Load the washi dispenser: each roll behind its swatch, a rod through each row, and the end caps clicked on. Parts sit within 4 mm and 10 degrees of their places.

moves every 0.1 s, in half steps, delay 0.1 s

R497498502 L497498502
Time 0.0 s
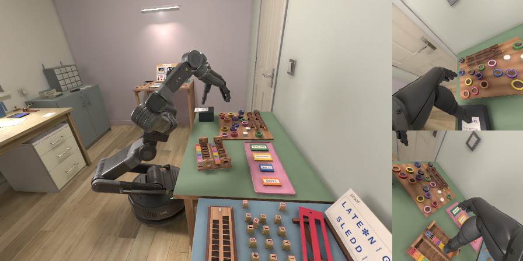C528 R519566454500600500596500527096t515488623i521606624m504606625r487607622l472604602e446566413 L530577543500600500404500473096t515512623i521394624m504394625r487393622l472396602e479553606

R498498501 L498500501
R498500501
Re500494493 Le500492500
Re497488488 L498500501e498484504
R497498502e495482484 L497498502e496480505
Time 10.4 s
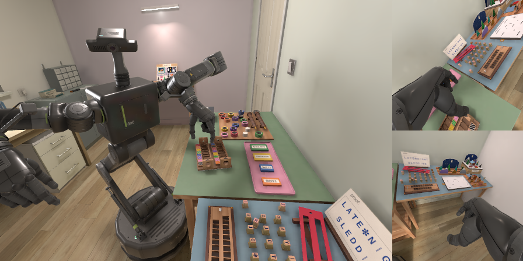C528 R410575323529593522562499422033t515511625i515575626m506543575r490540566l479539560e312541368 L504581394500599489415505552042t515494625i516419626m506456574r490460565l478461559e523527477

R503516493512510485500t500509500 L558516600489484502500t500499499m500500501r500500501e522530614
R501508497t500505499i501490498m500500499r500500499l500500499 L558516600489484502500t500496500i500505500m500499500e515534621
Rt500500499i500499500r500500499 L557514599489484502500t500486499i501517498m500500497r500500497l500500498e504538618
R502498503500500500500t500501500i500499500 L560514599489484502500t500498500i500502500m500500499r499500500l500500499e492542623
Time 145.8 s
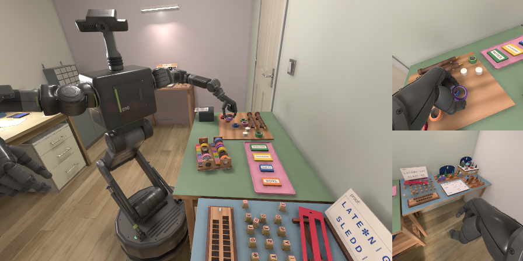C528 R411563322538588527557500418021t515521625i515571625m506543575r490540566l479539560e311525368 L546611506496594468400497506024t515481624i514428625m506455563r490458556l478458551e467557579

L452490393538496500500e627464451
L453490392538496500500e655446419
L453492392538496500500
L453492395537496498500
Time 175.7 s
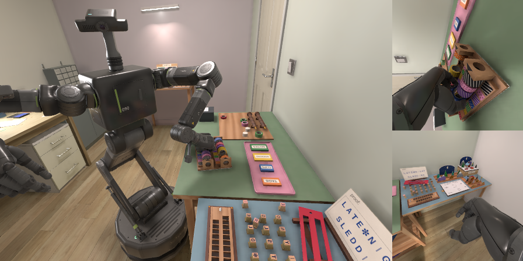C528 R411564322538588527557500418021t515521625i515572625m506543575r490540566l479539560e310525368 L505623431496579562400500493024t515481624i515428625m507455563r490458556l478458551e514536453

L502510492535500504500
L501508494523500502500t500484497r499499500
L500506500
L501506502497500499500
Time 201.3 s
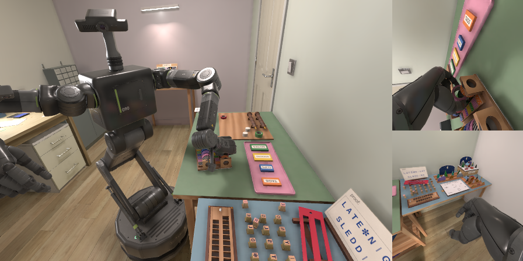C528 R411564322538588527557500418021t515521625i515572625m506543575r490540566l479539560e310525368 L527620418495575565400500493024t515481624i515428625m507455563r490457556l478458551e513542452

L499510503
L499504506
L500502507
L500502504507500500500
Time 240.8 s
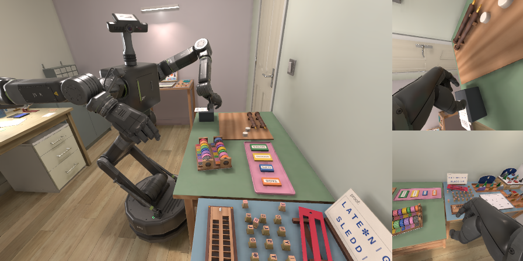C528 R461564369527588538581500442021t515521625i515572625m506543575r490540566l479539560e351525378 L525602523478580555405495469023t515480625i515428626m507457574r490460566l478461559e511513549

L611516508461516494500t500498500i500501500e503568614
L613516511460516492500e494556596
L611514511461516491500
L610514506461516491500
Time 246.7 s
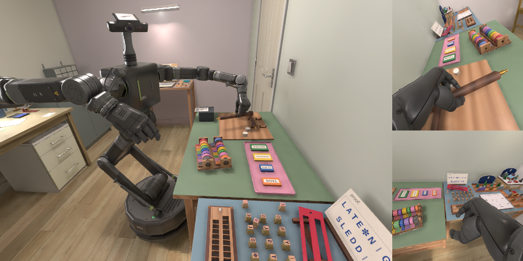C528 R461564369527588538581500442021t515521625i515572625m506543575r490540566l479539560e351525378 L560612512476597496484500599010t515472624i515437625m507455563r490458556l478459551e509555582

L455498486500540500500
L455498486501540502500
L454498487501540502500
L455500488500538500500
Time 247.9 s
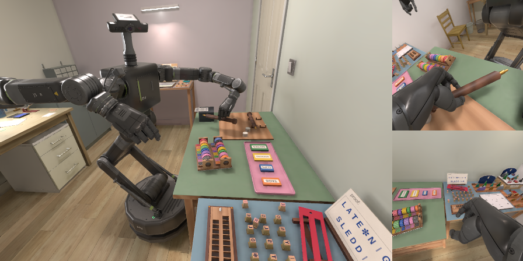C528 R461564369527588538581500442021t515521625i515572625m506543575r490540566l479539560e351525378 L531612503482597516566500575010t515472624i515437625m507455563r490458556l478459551e513556571

L455502488500540500500
L455504488500540500500e507498474
L455512488500538500500e506500472
L455518488500538500500e505506471
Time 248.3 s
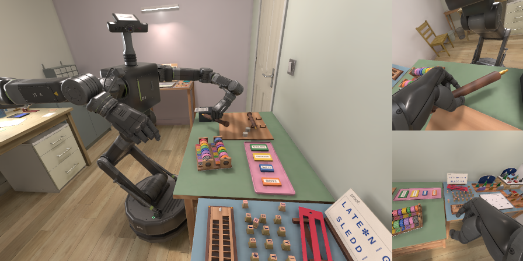C528 R461564369527588538581500442021t515521625i515572625m506543575r490540566l479539560e351525378 L524612501487597519582500557010t515472624i515437625m507455563r490458556l478459551e514556567

L458536489500536500500e502518470
L463552490498530501500e501524471
L476560496498520501500
L490554499
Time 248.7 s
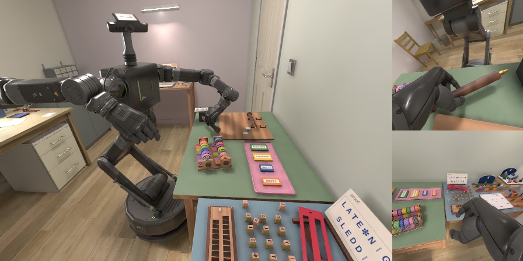C528 R461564368527588538581500442021t515521625i515572625m506543575r490540566l479539560e351525378 L515621498492597522594500533010t515472624i515437625m507455563r490458556l478459551e514560560

L498542501500502500500
L500528500
L499516503
L499504503
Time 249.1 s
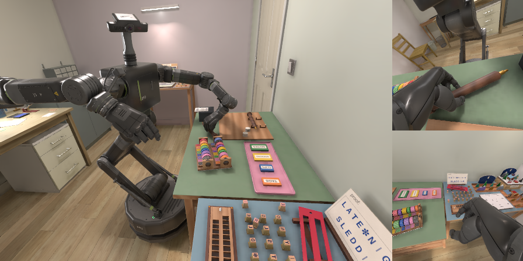C528 R461564369527588538581500442021t515521625i515572625m506543575r490540566l479539560e351525378 L514629498493597522595500531010t515472624i515437625m507455563r490458556l478459551e514564559

hold
hold
Lt501491498i501509498r500499500
Lt500497499i500503499
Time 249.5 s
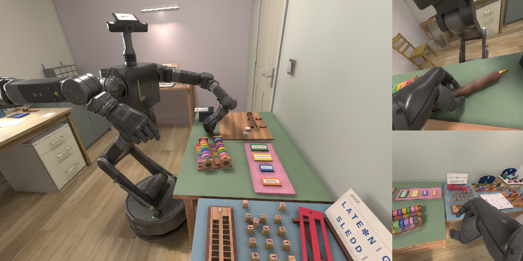C528 R461564369527588538581500442021t515521625i515572625m506543575r490540566l479539560e351525378 L514630498493597522595500531010t515472624i515437626m507455563r490458556l478459551e514564559

Lt500501500i500499500r500501500
Lt500501500r500501500
Lt500502500i500498500
Lt500502500i500498500
Lt500505500i500494500m500500502r500500501l500501501
Li500494500m500501506r500502503l501502503
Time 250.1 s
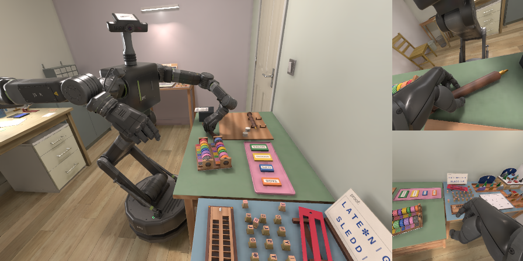C528 R461564369527588538581500442021t515521625i515572625m506543575r490540566l479539560e351525378 L514629498493597522595500531015t515475624i515434626m507455563r490458556l478459551e514564559

Lt500503500r500501506l501502505
Lm499500506
Lm499500506r500500503
Lm500500502r500500502l500500502
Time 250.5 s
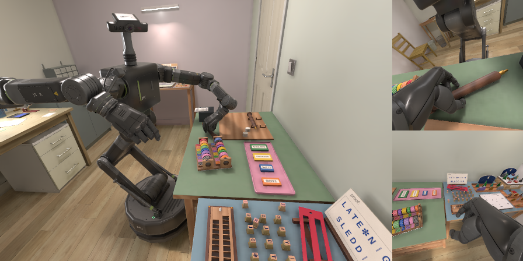C528 R461564369527588538581500442021t515521625i515572625m506543575r490540566l479539560e351525378 L514629498493597522595500531021t515478624i515428626m506456570r490459562l479461556e514564559

Lm500500502r500500502
Lm500500502l500500502
Lr500500502l500500502
hold
R504502510500498500500 L501492502t500505500i500495500r500500502
R509508525498496501500 L501476502t500509500i500491500
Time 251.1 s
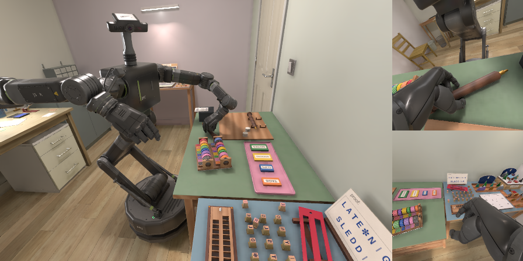C528 R461564369527588538581500442021t515521625i515572625m506543575r490540566l479539560e351525378 L514629498493597522595500531021t515478624i515428626m506456574r491460565l478461559e514564559

R519516549497492499500 L505456504500496500500
R530526573496486500500 L515436509500486500500
R538534590496482500500 L525434517500474500500e502464534
R542540601496480500500 L534446524500466500500
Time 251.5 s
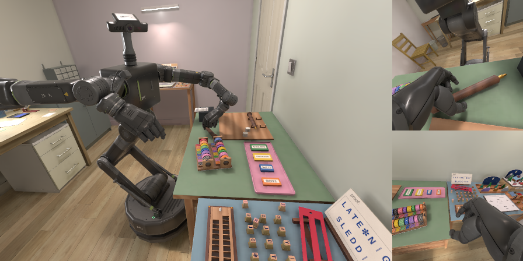C528 R465567377525589538584499446021t515521625i515572625m506543575r490540566l479539560e353526376 L515622498492597522594500534033t515487624i515420626m506456574r490460566l478461559e514561561

R543540603496480500500 L537466524500464500500
R544540604494478502500 L538476523500462500500
R543540603494478502500 L535484523500462500500
R543540605496478500500 L535488523500460500500
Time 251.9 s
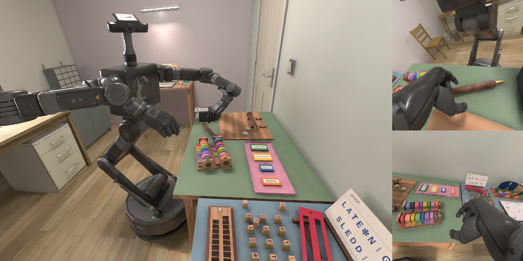C528 R474577400517591538592499461021t515521625i515572625m506543575r490540566l479539560e370542366 L523613503486597519581500559034t515487624i515419626m506456574r491460566l478461559e513556571

R543540605494480499500 L534490524500460500500
R543540605494480499500e620608495 L534488524500462500500
R543540605494478502500e626596508 L534488524500462500500
R543542605494478502500 L534488524498462501500
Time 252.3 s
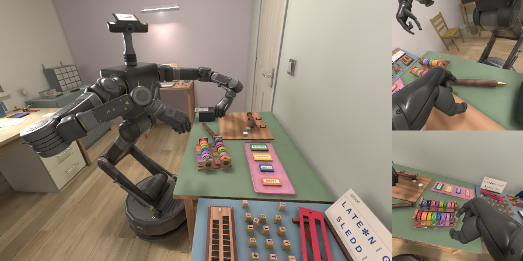C528 R482585418513592537596497473021t514521625i515572625m506543575r490540566l479539560e387559364 L529611507482597515564500577034t515487624i515419626m506456574r491460566l478461559e511556577

R543542605494478502500 L534488524498462501500
R541542606496478500500 L532490525500462500500e487488532
R540540605494478499500 L531488523500462500500
R541540602494480499500 L530486521500462500500
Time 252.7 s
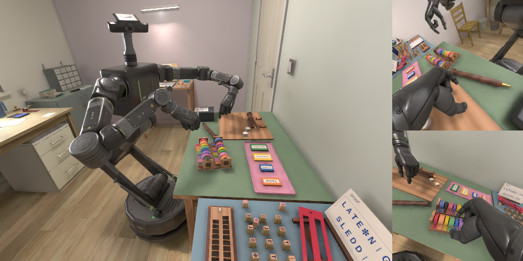C528 R491593439506593535599498489021t515521625i515572625m506543575r490540566l479539560e412576370 L536609511478597509541500591034t515487624i515419626m506456574r491460566l478461559e508554583

R542540604496480500500 L530486521500462500500
R542540604496480500500 L533488522500462500500
R541542602494478502500 L533488522500462500500
R540542600494478499500e575522571 L533488522500462500500
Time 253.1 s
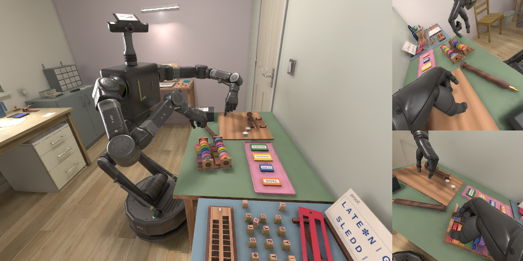C528 R500603463500595532600499505021t515521625i515572625m506543575r490540566l479539560e436587386 L544607516476597502512501599034t515487624i515419626m506456574r491460566l478461559e505553591

R539540603494480499500e572516573 L533486522502462499500
R539540603494480499500 L533486522502462499500
R539542599496480500500 L528488518500468500500
R536546591497482499500 L520490513500476500500
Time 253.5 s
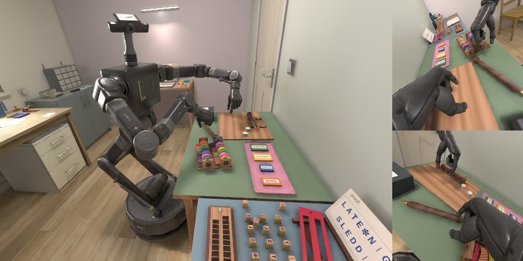C528 R508611481495596527598499519021t515521625i515572625m506543575r490540566l479539560e447589398 L550605520476597497488500599034t515487624i515419626m506456574r491460566l478461559e503551594

R530552573497486499500 L511494507500486500500
R520558547499490498500 L504496502
R509558522 L497496499501498497500
R502548506 L496496498
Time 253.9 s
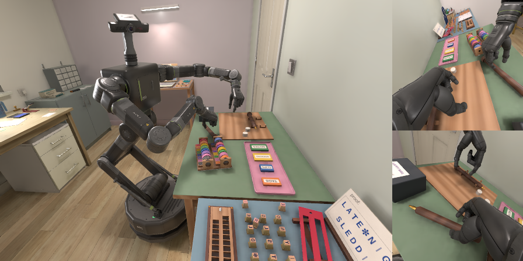C528 R515624497492597524595500530021t515521625i515572625m506543575r490540566l479539560e453594412 L554604522476597494477500597034t515487624i515419626m506456574r491460566l478461559e501551596

R497532499500500500500 L496496498500500500500
L497498499
R499502498
hold
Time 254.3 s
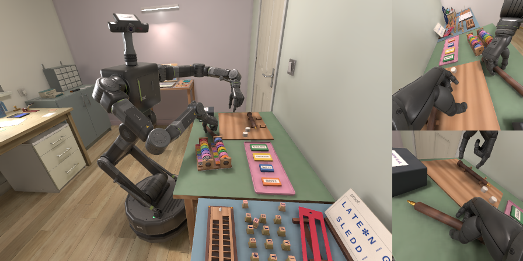C528 R515630498492597524595501530021t515521625i515572625m506543575r490540566l479539560e452596413 L553604522476597494476500597034t515487624i515419626m506456574r490460566l478461559e501551596

hold
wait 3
R494496499 L495496496
R494494499
hold
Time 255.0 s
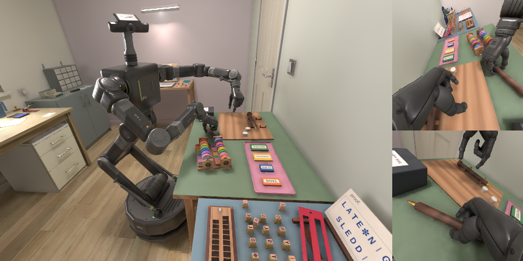C528 R514629498492597524595500530021t515521625i515572625m506543575r490540566l479539560e452596413 L553604522476597494476500597034t515487624i515419626m506456574r490460566l478461559e501551596

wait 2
Rt501507499i500497500
Rt501508499i500496500
R497498499
Rt500504500i500496500
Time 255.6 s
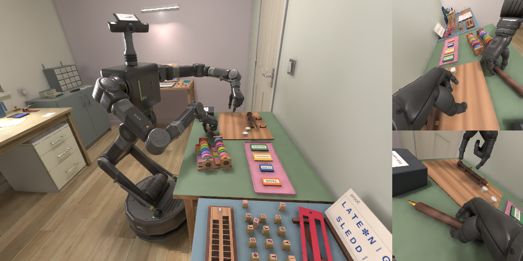C528 R514629498492597524595500530015t515526624i515569625m506543575r490540566l479539560e452596413 L553604522476597494476500597034t515487624i515419626m506456574r491460566l478461559e501551596

Ri500496500
Rt500503500
Rt500501500i500499500
Rt500505499i500495499m500500498r500500498l500500498
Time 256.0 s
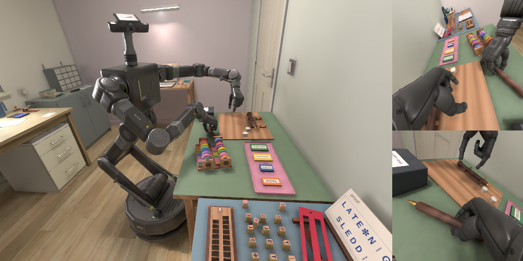C528 R514629498492597524595500530010t515529624i515566625m506543575r490540566l479539560e452596413 L553604522476597494476500597034t515487624i515419626m506456574r491460566l478461559e501551596

Rt500509497i501491497m500500497r500500497l501500497
Rt500510497i501490497m500500497r500500497
Rt501511497i502489497m500500497r500500497l501501497
Rm500500497r500500497
Rm500500497r500500497l500500498
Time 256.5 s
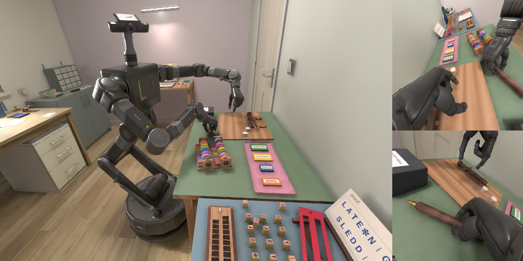C528 R514629498492597524595500530009t515530624i515565625m506543571r490540563l479539557e452596413 L553604522476597494476500597034t515487624i515419626m506456574r491460566l478461559e501551596

Rm500500497r500500497l500500498
R497492499
R497476499m500500497r500501497l500501498
R500454493e514478491
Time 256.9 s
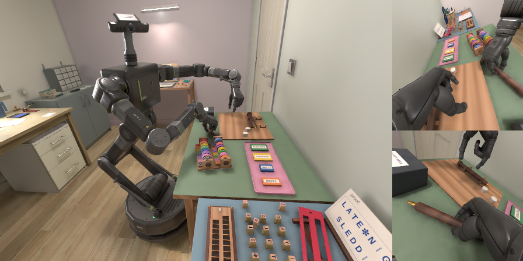C528 R514629498492597524595501530009t515530624i516565625m507543568r490540560l479540554e452596413 L553604522476597494476500597034t515487624i515419626m506456574r491460566l478461559e501551596

R502430477500502500500t501511497m500500497l500501498e518466479
R503424453e511462465 L496498493500498500500e500492500
R506442423499504498500m500501498r499501499e492468446 L491498482502492499500
R510466399499504498500 L485498465502482499500
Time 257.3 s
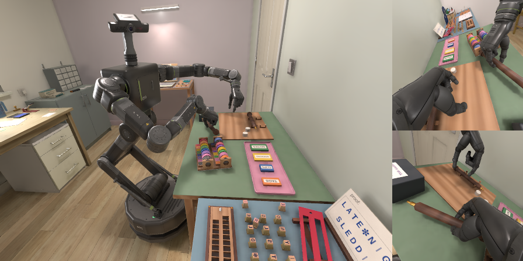C528 R515616492492597524596500529009t515530624i516565625m507543564r490541557l478541552e453588406 L553604521476597494475500597034t515487624i515419626m506456574r491460566l478461559e501550596

R511484387498506501500 L477502448502472499500
R510490385498506501500i501490497m500501499r500501499l500501499 L472504437502466499500
R512492384497506499500 L469504432501462497500
R511492387497506499500 L468504430499462498500
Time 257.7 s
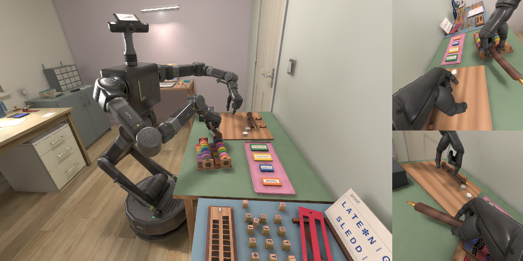C528 R518613469494597523597500525009t515530624i516565625m507545563r490542556l478542551e445585392 L549605510478597491457499590034t515487624i515419626m506456574r491460566l478461559e501548596

R513494385497506499500 L468502430500460500500
R512494384497506499500 L469502432500460500500
R512492384497506499500 L470504434500460500500e523484465
R511492387 L470504434500460500500
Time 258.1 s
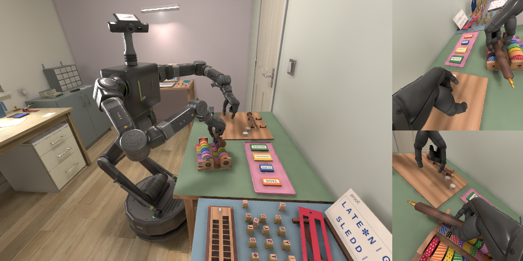C528 R520612448495597522598501521010t515530624i516565625m507545563r490542556l478542551e438582384 L544606498482597486436499577034t515487624i515419626m506456574r491460566l478461559e503547593

R511492387497506499500 L470504434502460499500
R510494385497506499500e468474468 L470504434502460499500
R511492387497506499500 L472504433499460498500
R512492384497506499500 L472502433499458498500
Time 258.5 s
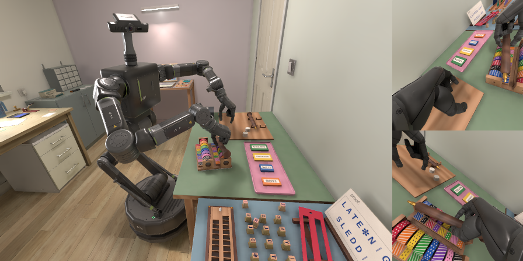C528 R523611425496598521598501517010t515530624i516565625m507545563r490542556l478542551e431577377 L538607484486598483418499557034t515487624i515419626m506456574r491460566l478461559e509546584

R511492387497506499500 L472502433499458498500
R511492387499506498500 L470502434502460499500e526510406
R511492387497506499500 L469504432502460499500e521510399
R513492385497506499500 L468504430502460499500e516512391
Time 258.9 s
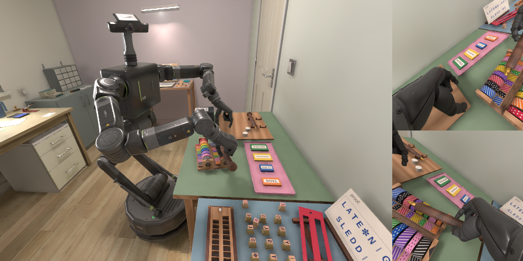C528 R526610398497598520599500513010t515530624i516565625m507545563r490542556l478542551e427573373 L532609469494598480404500529034t515487624i515419626m506456574r490460566l478461559e516550562

R513492390497506499500 L469508432500460500500e507516387
R513496393497506499500 L471514435500462500500
R512504398496506498500 L474528441500468500500
R509524416 L479544456500476500500
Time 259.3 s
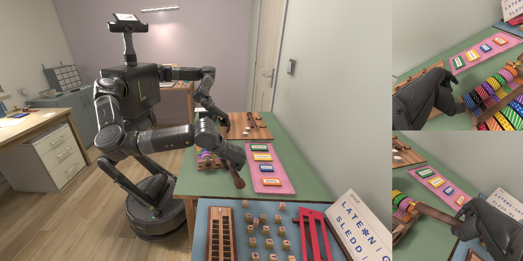C528 R529609375498598518600500509010t515530624i516565625m507545563r490542556l478542551e430570374 L526611454500598479400500502034t515487624i515419626m506456574r490460566l478461559e516554540

R504542450497504499500t503511497i501490498r500501500 L488548477500486500500
R501552487 L494546494
R498540515 L498542501e495516489
R499516524 L499530503499500498500e496510490
